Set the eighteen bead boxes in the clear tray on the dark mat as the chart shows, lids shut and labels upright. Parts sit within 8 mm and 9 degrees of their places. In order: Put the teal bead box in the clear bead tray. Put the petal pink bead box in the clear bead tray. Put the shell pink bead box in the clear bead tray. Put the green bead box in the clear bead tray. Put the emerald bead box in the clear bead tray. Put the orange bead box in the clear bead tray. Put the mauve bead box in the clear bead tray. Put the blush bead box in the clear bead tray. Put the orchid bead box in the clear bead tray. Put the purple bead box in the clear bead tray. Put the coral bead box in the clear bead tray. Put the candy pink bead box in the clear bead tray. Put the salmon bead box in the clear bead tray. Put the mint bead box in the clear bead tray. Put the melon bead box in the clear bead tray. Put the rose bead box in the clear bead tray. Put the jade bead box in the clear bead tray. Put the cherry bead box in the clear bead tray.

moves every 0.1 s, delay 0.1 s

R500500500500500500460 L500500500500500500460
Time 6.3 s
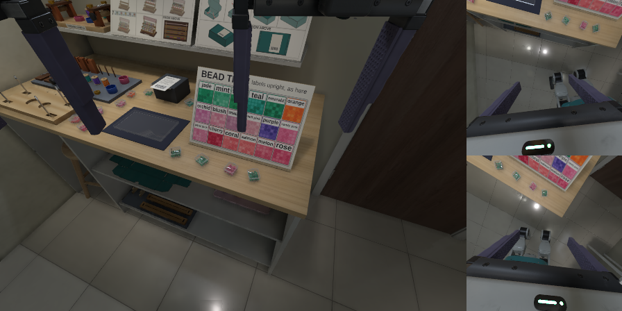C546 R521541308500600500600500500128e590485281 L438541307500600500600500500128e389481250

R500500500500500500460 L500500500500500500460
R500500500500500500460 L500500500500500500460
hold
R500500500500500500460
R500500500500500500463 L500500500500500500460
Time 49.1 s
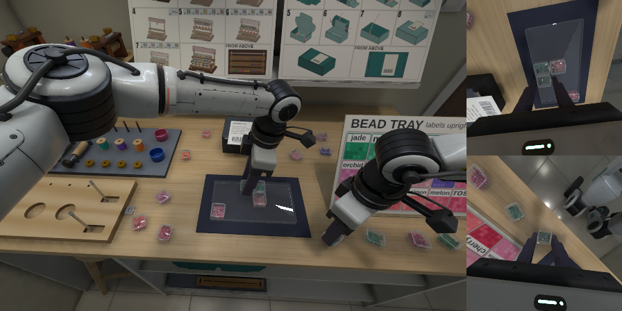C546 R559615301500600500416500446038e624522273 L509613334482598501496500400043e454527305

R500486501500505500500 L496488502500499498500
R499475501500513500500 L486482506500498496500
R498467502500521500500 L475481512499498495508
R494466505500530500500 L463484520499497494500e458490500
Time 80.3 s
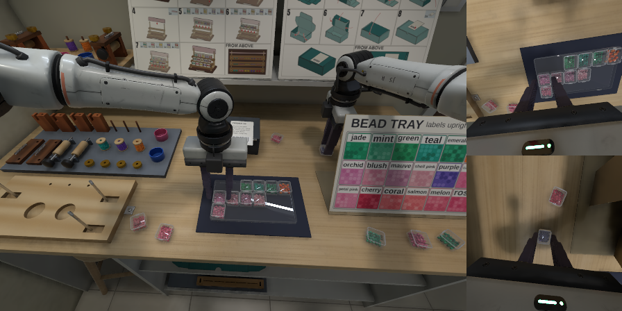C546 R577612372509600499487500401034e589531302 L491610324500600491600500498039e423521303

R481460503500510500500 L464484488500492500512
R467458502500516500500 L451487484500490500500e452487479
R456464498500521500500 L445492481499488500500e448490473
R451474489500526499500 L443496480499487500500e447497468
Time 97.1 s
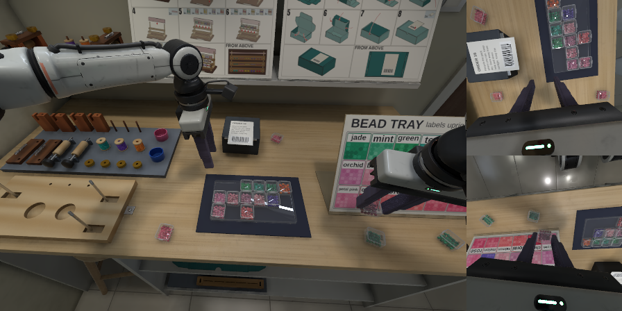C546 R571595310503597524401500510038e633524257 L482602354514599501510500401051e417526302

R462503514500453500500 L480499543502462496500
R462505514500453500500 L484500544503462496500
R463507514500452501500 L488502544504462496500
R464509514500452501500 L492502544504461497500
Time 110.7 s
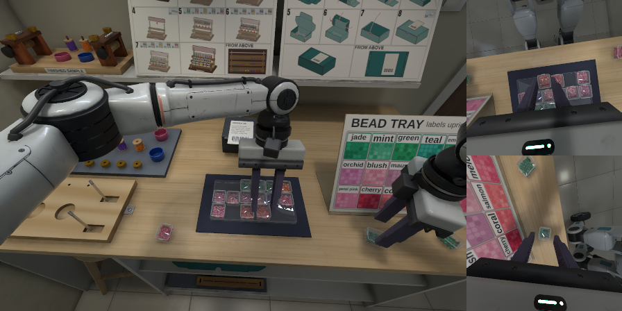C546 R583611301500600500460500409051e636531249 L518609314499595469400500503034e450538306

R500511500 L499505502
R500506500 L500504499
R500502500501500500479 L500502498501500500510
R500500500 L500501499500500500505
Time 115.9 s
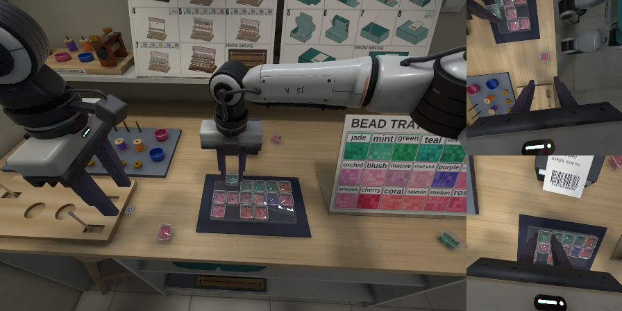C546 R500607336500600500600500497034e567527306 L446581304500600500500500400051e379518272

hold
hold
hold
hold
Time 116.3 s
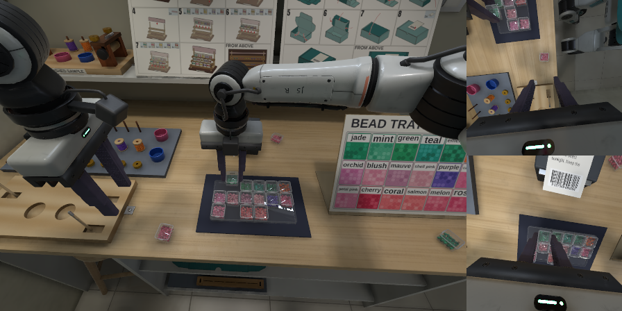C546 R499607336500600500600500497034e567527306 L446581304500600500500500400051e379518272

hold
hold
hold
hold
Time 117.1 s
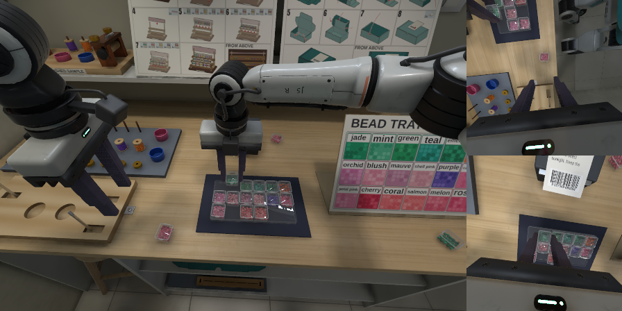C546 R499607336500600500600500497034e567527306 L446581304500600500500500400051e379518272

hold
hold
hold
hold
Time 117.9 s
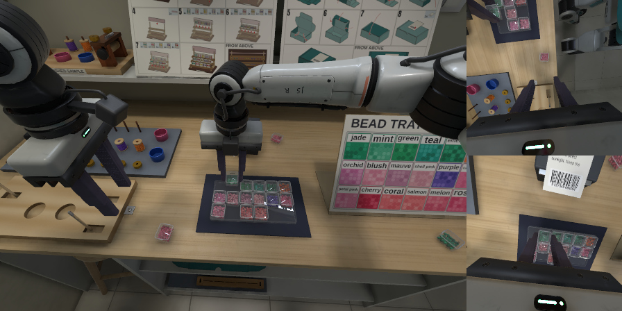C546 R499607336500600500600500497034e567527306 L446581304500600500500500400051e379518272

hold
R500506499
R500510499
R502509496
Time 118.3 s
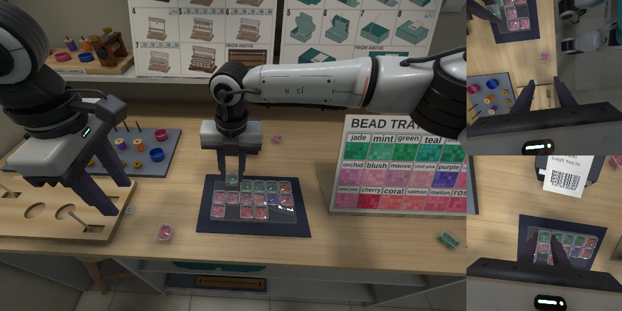C546 R499609336500600500600500497034e567528306 L446581304499600500500500400051e379518272

R504506494
R503506495
R501506498
R500504501
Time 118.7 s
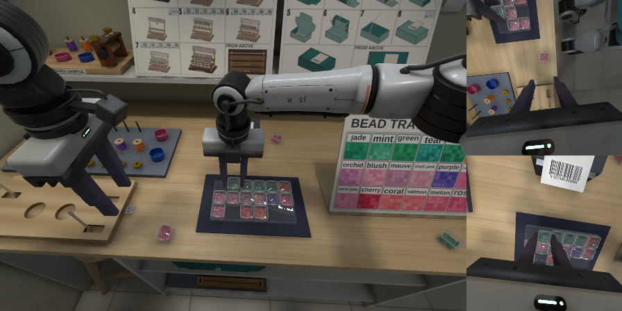C546 R501611334500600500600500497034e569529306 L446581304500600500500500400051e379518272

R500502502500500500510
R500501501500500500505
hold
hold
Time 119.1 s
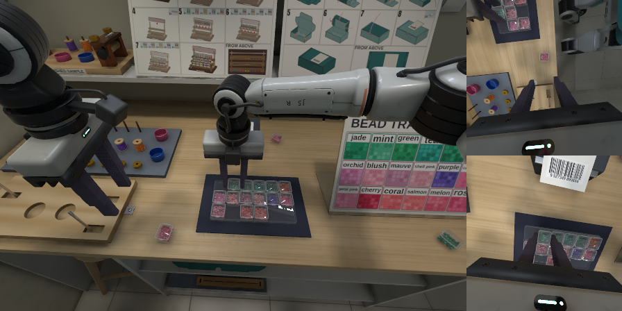C546 R501612334500600500600500497034e568530306 L446581304500600500500500400051e379518272

hold
hold
hold
hold
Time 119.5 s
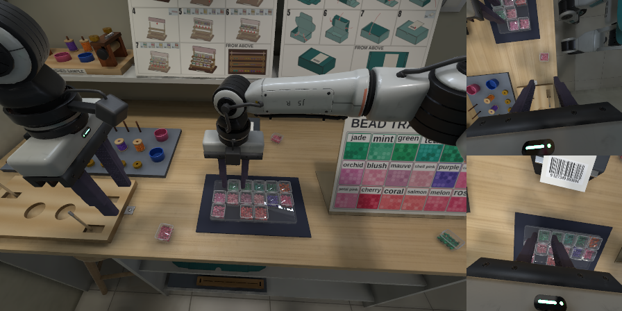C546 R501612334500600500600500497039e568530306 L446581304500600500500500400051e379518272

R500499500500501500500 L501501500
R500495500500505500500 L504506500500502500500
R500490500499512501500e499492500 L508514500500503500500
R502487502498524501500 L514527499500505499500
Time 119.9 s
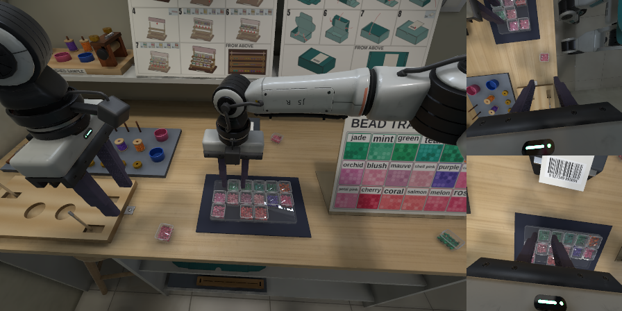C546 R501610334500600500599500488039e569528306 L448584304499600500498500400051e380519274

R506487504497535501512 L519538497500508499500e511509516
R511490506496543502500 L522540495500509500500
R517494509496547502500 L522535495501508500500
R521497512497548503500 L517525496501505499500
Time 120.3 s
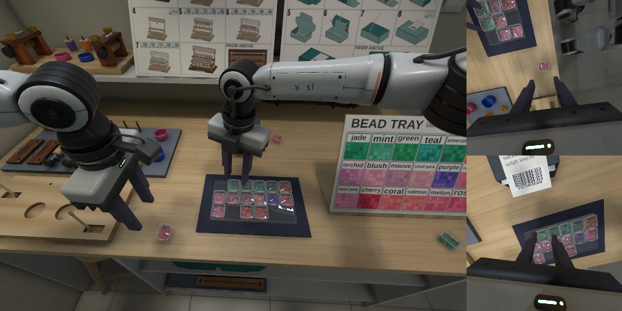C546 R505606337496600496573500432039e573526305 L457601302499600500486500401051e386523282

R524499514498549503500 L510515498
R526500517499548504500e527497493 L504506499
R528500519499548504500e526496492 L501502500500500500500
R529499521500548504500e525495491
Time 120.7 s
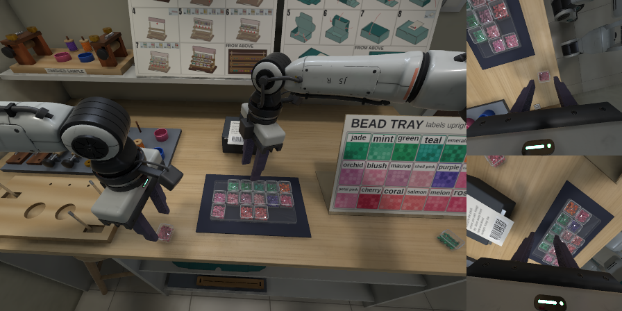C546 R517605345488599499508500400051e585525302 L460605302500600500484500401051e387525285

R529499523500547504500
R528500525501547504500
R527500528502547503500
R526499530503547502500
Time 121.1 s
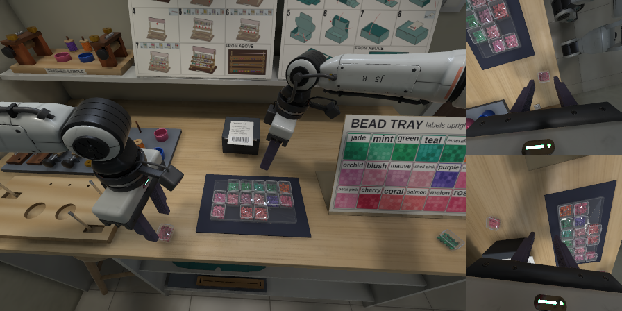C546 R529605356485598511440500420051e593524299 L460605302500600500484500401051e387525285

R524499532504547502500
R521499534504547502500e491494503
R517499536504547502500e482494507
R512498537504547500500
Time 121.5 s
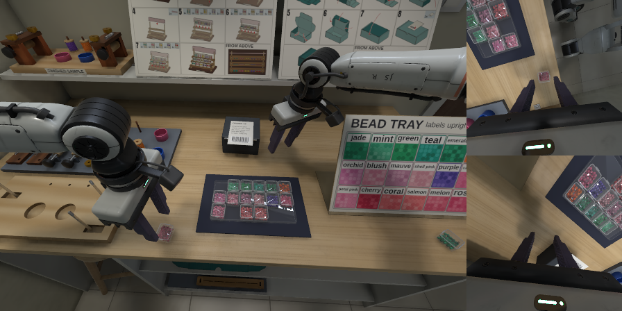C546 R537605369493597522404500470051e590521300 L459605302500600500484500401051e387525285

R507499537505547499500
R502500534505544499500
R498501529504539499500
R497501518503528499500
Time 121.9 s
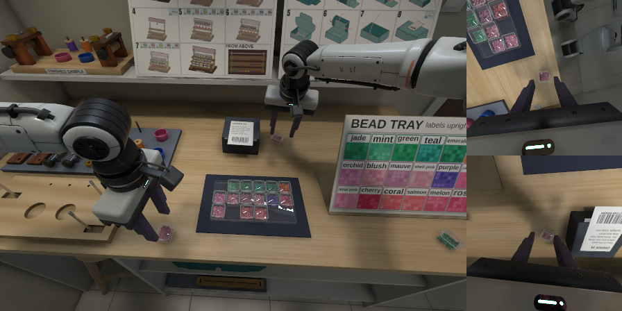C546 R540605386512596526410500544051e571525306 L460605302500600500484500401051e387525285

R497501509502517498500
R499500503501508499500
R499501500
hold
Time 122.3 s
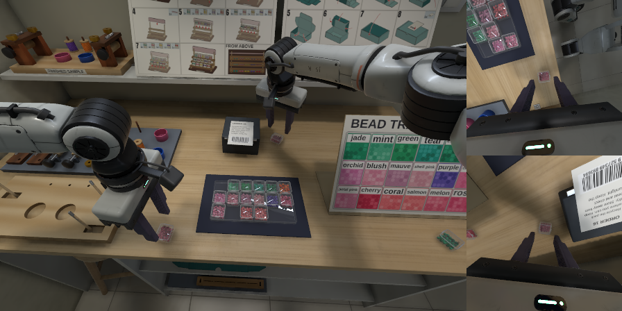C546 R539605388517595525418500558051e563527306 L460605302500600500484500401051e387525285

hold
hold
hold
hold
hold
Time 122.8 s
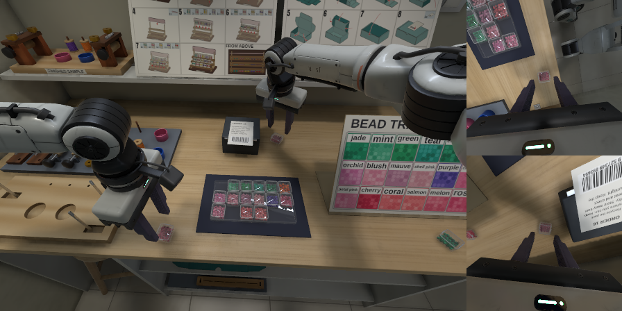C546 R539605388517595525418500558051e564527306 L460605302500600500484500401051e387525285

hold
hold
hold
hold
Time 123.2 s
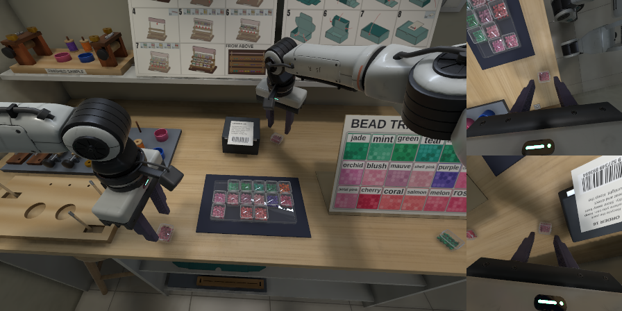C546 R539605388517595525418500557051e564527306 L460605302500600500484500401051e387525285

hold
hold
hold
hold
hold
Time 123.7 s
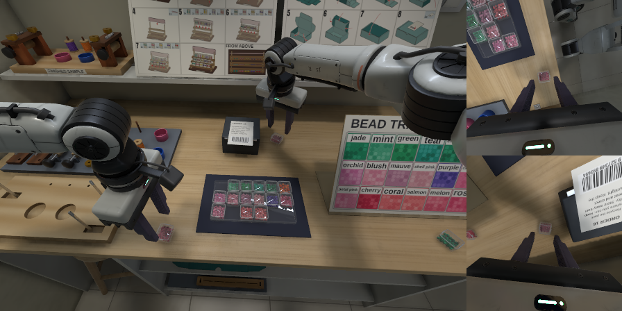C546 R539605388517595525418500558051e564527306 L460605302500600500484500401051e387525285

hold
hold
R500507501
R500513501
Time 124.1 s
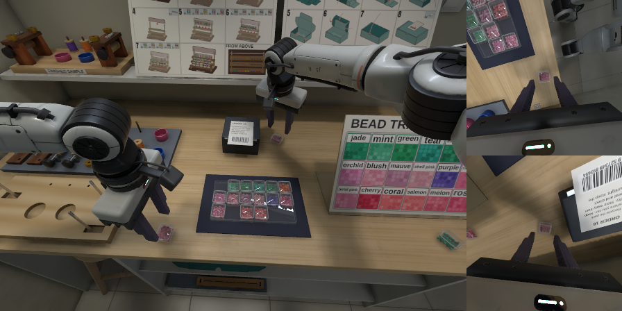C546 R539606388517595525418500558051e563528307 L460605302500600500484500401051e387525285

R500517500
R500516500
R500514500
R500510501
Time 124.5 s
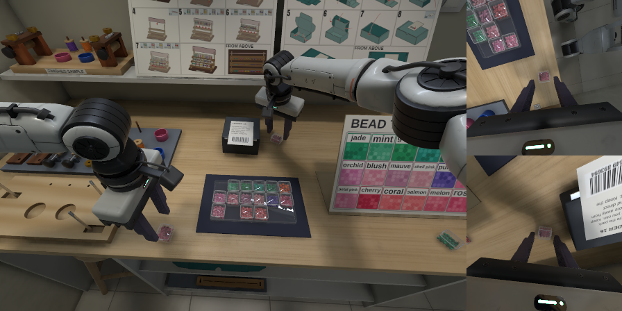C546 R539613388517595525418500558051e562532307 L460605302500600500484500401051e387525285

R500506500
R500502500500500500483
hold
hold
hold
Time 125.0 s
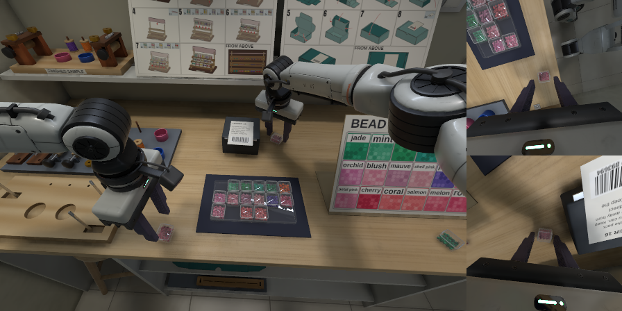C546 R539614388518595525418500558041e562533307 L460605302500600500484500401051e387525285

hold
R500501500500500500494
R500500500
R500494500500498499494
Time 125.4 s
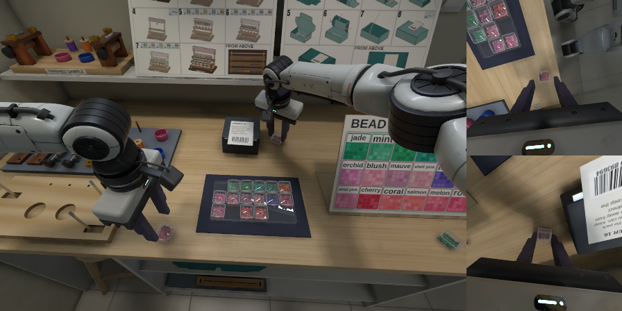C546 R539614388518595525418500558037e562533307 L460605302500600500484500401051e387525285

R499486499500496500500
R499476495500490500500
R498469489500483500500
R496469479500475500500
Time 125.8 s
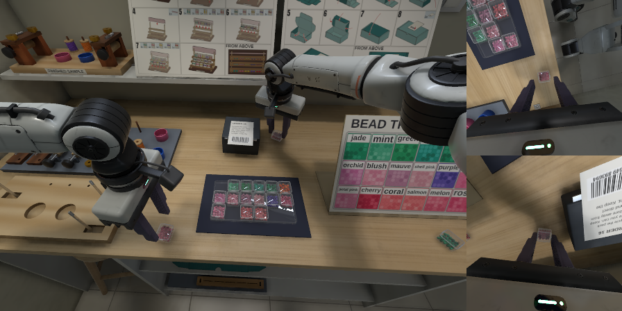C546 R539607387515595528412500548038e570525306 L460605302500600500484500401051e387525284

R494473468499468500500
R493480459498464500500
R492487453498462500500e545483479
R491493449499462501500
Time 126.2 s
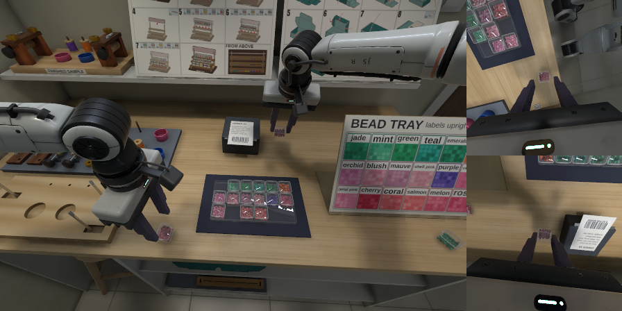C546 R536596372501595532400501500038e590514298 L460605302500600500484500401051e387525285

R492497447498463501500
R492500447498464500500
R492503447499465500500
R492506447499465500500e525505483
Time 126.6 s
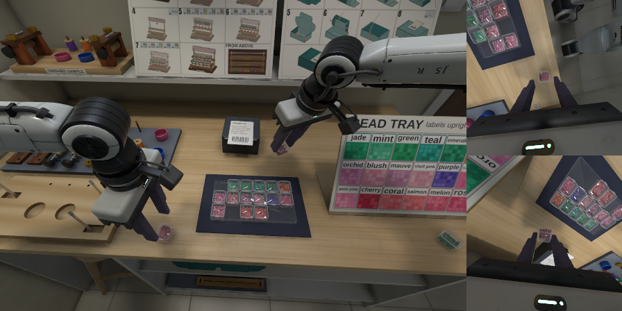C546 R532594346482595526419501442038e606514289 L460605302500600500484500401051e387525284

R493510447498464500500e519506486
R493514448498464500500
R494517451499464500500
R494518458499466500500
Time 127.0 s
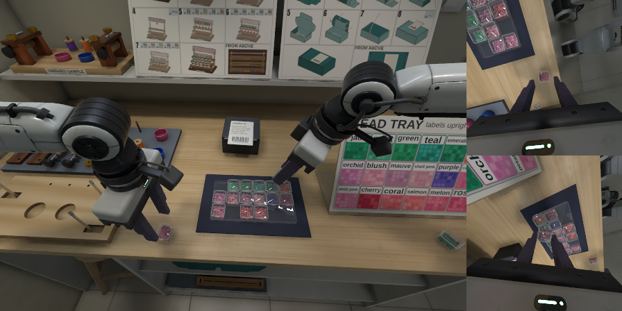C546 R530599326472595515455501411038e615518283 L460605302500600500484500401051e387525284

R495518466499470500500
R497514478499478500500
R499509489499486500500
R500504497500493500500
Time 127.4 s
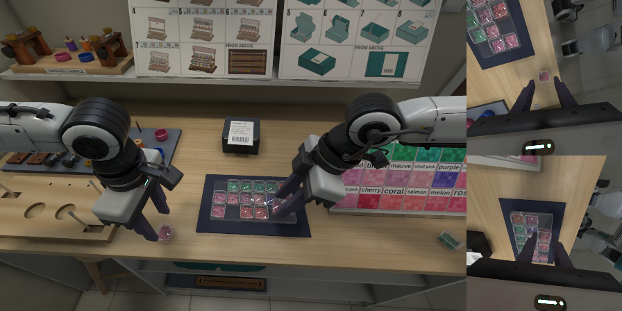C546 R528606313469595502493500400038e616523283 L460605302500600500484500401051e387525285

hold
hold
hold
hold
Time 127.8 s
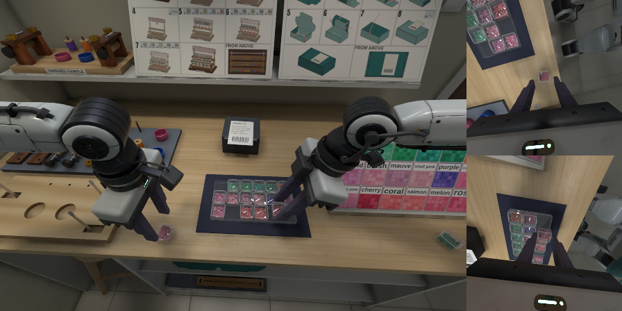C546 R528606313469595501497500400037e616523283 L460605302500600500484500401051e387525285

hold
hold
hold
hold
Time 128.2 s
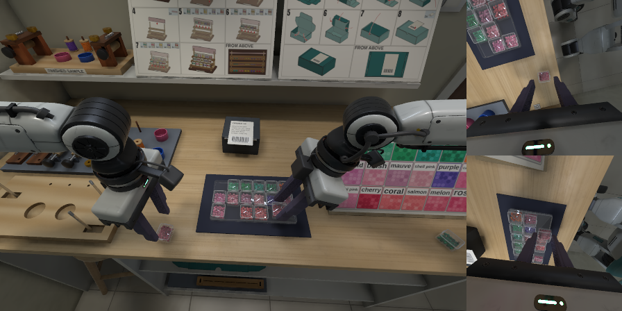C546 R528606313469595501497500400037e616523283 L460605302500600500484500401051e387525285

hold
hold
hold
hold
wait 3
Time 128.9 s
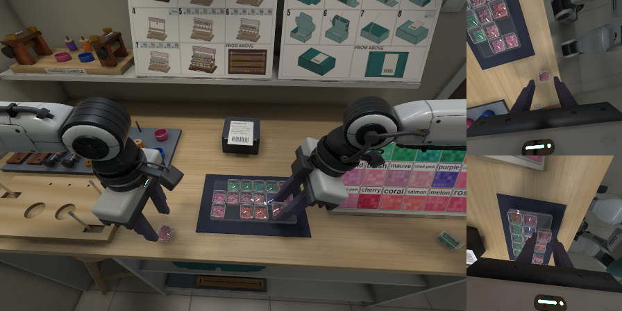C546 R528606313469595501497500400037e616523283 L460605302500600500484500401051e387525285

hold
hold
hold
hold
